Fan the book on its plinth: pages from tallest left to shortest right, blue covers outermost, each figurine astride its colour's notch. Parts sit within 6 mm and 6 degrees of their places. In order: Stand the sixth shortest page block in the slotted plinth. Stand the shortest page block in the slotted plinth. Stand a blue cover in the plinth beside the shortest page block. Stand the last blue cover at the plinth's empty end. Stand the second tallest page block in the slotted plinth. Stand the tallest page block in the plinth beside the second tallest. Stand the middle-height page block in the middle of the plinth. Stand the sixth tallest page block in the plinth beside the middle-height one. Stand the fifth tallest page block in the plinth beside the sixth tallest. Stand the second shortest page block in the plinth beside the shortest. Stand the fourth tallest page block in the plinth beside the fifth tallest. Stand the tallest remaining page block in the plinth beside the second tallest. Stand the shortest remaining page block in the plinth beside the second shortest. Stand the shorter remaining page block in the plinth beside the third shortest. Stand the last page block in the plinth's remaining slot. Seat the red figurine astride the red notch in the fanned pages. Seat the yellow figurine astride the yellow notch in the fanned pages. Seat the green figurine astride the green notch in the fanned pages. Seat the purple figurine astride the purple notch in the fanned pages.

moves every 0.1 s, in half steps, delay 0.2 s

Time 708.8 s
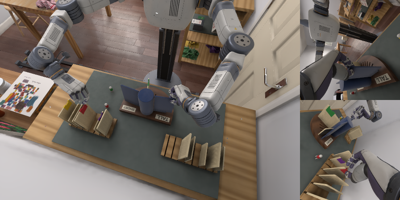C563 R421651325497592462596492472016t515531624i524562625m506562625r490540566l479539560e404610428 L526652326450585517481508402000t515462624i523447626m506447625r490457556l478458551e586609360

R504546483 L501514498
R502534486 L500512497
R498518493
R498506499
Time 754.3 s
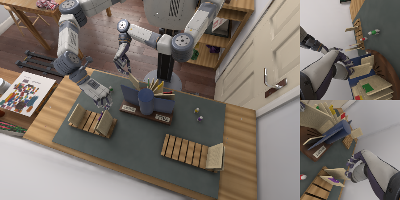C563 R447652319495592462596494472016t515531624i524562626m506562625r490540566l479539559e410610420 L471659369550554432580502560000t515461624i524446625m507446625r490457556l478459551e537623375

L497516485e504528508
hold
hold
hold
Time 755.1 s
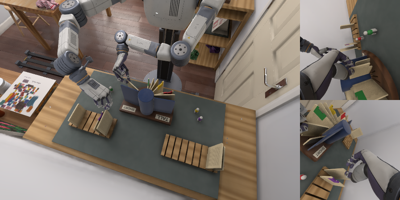C563 R448652319495592462596494472016t515531624i524562626m506562625r490540566l479539559e410610420 L469667364553554435576503564000t516461624i524446625m507446625r490457556l478459551e538634378

R500500500 L509508477494500495500e513518500
L507508482495500496500e510516501
L505510491e509518502
L503516497e508522506
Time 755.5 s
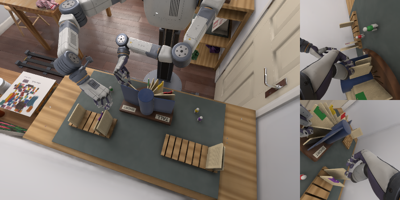C563 R448652319495592462596494472016t515531624i524562626m506562625r490540566l479539559e410610420 L471669359554549432577504564000t516461624i524446625m507446625r490457556l478459551e540637378

L501520498e505524510
L496516505e502524513
L495506506502500504500e499520510
L503498497511500512500
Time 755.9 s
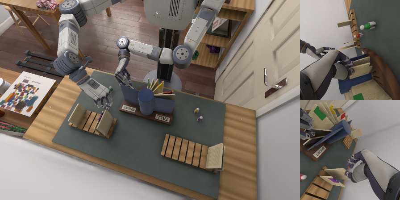C563 R447651319495592462596494472016t515531624i524562626m506562625r490540566l479539559e410610420 L471671358555548431577503564000t516461624i524446625m507446625r490457556l478459551e541641379

L513494485517500517500
L514494486515500513500
hold
hold
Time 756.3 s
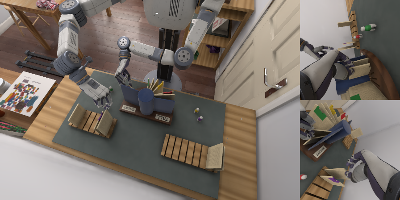C563 R447652319495592462596494472016t515531624i524562626m506562625r490540566l479539559e410610420 L472672357551555434577505564000t516461624i524446625m507446625r490457556l478459551e544644379

hold
hold
hold
R501522490502500501500 L501506498497500497500
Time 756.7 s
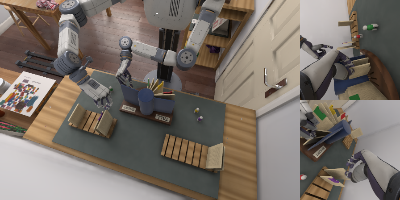C563 R447652319495592462596494472016t515531624i524562626m506562625r490540566l479539559e410610420 L472672357550559436577504564000t516461624i524446625m507446625r490457556l478459551e546644378

R500542482503500503500 L500512500495500496500
R500546482 L497516500
R499534486 L497514500498500499500
R500518494
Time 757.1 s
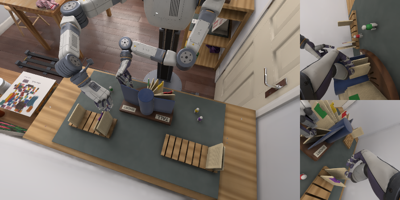C563 R447655318494593463596495472016t515531624i524562626m506562625r490540566l479539559e411612419 L473673357551557435577504564000t516461624i524446625m507446625r490457556l478459551e546645378

hold
hold
Rt500505500i500494500m500495500 Lt502487495i498507497m499506497
Lt501496499i499502499m500502499
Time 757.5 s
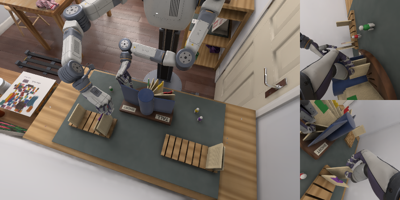C563 R447660316494593463596495472016t515531624i524562626m506562625r490540566l479539559e413614417 L472675357551556435577504564000t516461624i524446625m507446625r490457556l478459551e545645379

Rt500505500i500494500m500495500 Lt500501500i500499500m500499500
Rt500505500i500493500m500495500 Lt500503500i500497500m500497500
R500500500t500504500i500494500m500495500 Lt500505500i500495500m500495500
Rt500505500i500496499m500495500 Lt500506500i500494500m500494500r500502504l500501504
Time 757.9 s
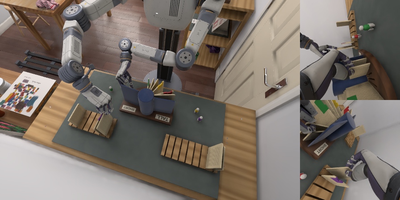C563 R447660316494593463596495472006t515536624i524557626m506557625r490540566l479539559e413614417 L472675357551556435577504564002t515462625i524445626m507445625r490457556l478459551e545645379

Rt500505498i499496498m500499499 Lt500503500m499496500l500501503
Rt501512495i498493497m499497497r500500498l500500498 Li500498500r500502507l501502506
Rt502518492i497490496m499494495r500500497 Ll501501503
Rt502518493m499492496l501500497
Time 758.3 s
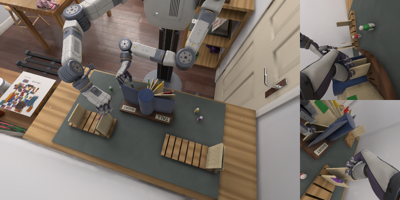C563 R447660316494593463596495472002t515537625i524553626m507554626r490540566l479539559e413614417 L472675357551556435577504564012t515467625i524440625m507440625r490458558l478459552e545645379

R500498500i498489496r500500497 Lr500500502l500500502
R500492500i498489496r500500497l501501498 L496494507r500500502
R500482500m500493497l500500498e498482499 L490488515
R500470500r500500497l500500498 L482480524r500500502l500500502
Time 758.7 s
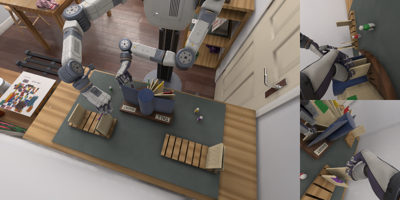C563 R447660316494593463596495472000t515539624i524553626m506554625r490540563l479539557e413614417 L472675357551556435577504564013t515467624i524439625m506439625r490459563l479461557e545645379

R500458503 L481472529500502500500t500502500i500499500m500499500
R511448509500502500500r500501497l500501498 L506458521500512500500r500501501l501500501
R522434514499506502500 L539446507497522500500
R539420522499510502500 L574442487497526500500
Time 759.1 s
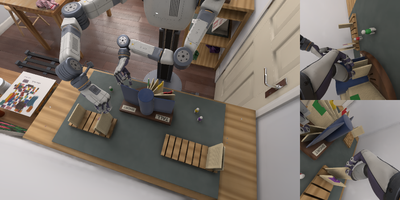C563 R447655316494593463596495472000t515538624i525552626m507554625r490540559l479540554e413611417 L469671361551556435577504564013t515467624i524439625m506439625r490459566l478461559e542644381

R551410530499510502500i497491496r500501498l500501498 L592444475497526500500e611472440
R558408536500510500500 L599450466498526499500e626468444
R563412540500512500500 L599456461498524499500e635468455
R567418544500512500500r499502499 L600464456500522500500e642472468
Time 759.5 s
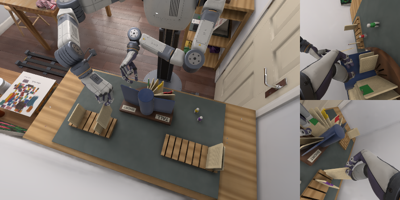C563 R452642319491592463594496468000t515538624i524552626m507554625r490541558l479541553e410603420 L478661360540555427585505552016t515469624i524438625m506438625r490460566l479461559e557640371

R572422545499512502500e502438513 L600466451500520500500e649468482
R576426546499512502500e508438509 L601470449498520499500e656466496
R580428547500512500500e513440506 L599470445497520500500e660460512
R585438551500512500500e518446500 L598476444497520500500
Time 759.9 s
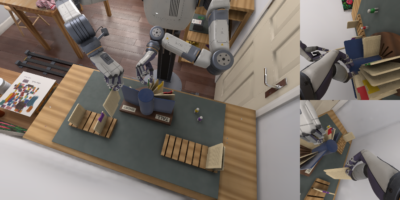C563 R467623329488592463591496459000t515538624i524552626m507554625r490543556l478542551e409591423 L500652351526555421594506535016t515469624i524438625m506438625r490460566l479461559e585634364

R588444551500512500500e524444497 L597480441499520502500
R592460552500512500500e529446493 L597486438500522500500
R597470553500512500500e536448489 L597490435498522499500
R601484554499512502500e544448485 L594496433497520500500
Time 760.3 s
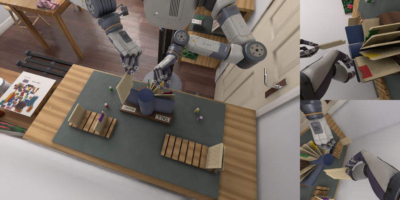C563 R483610339484592464587496452000t515538624i524552626m507554625r490543556l478542551e413580423 L520647340514553417598506521016t515469624i524438625m506438625r490460566l479461559e617626370

R602492553497512500500e551450480 L592502431499520502500
R602506550500512500500e560452475 L589506429500522500500
R597518546500514500500t504517493m499492495 L586506429500522500500
R590530539500512500500 L580508434499520502500
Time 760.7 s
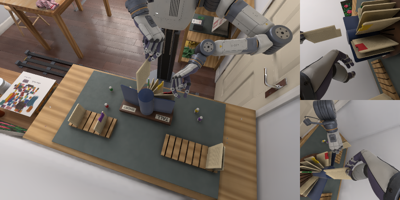C563 R503606350480591464583496445000t515538624i524552626m507554625r490543556l478542551e421569420 L538646327502553415600506506016t515469624i524438625m506438625r490460566l479461559e642618385

R579538533497510500500 L570510439499518502500
R563540525498510499500e535492480 L557510449498516499500e514458514
R544534516500508500500e544492479 L542506460498510499500e506460505
R528526508500506500500e522494487 L529504472500508500500e502472501
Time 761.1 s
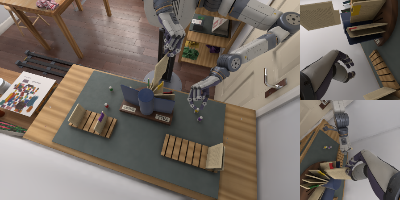C563 R522611358477591465578496438000t515538624i524552626m507554625r490543556l478542551e434562415 L554648314490552415600506492016t515469624i524438625m506438625r490460566l479461559e651611395

R523522507e513496490 L524506478500506500500e500482500
R523526507500504500500e526502485 L525506477500506500500
R525526505 L524506475500506500500
R525526505499504502500 L526506475500508500500
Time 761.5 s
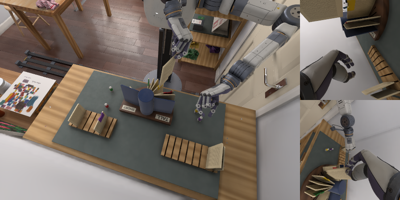C563 R529617361476591466576495435000t515538624i524552626m507554625r490543556l478542551e441561411 L562649307485552416599506486016t515469624i524438625m506438625r490460566l479461559e652604395

R527544505499506502500 L537512463498512499500
R532564506499510502500 L548514446497516500500
R531586503500514500500 L553518435499518502500
R521600494499516502500e549538463 L550520432499518502500
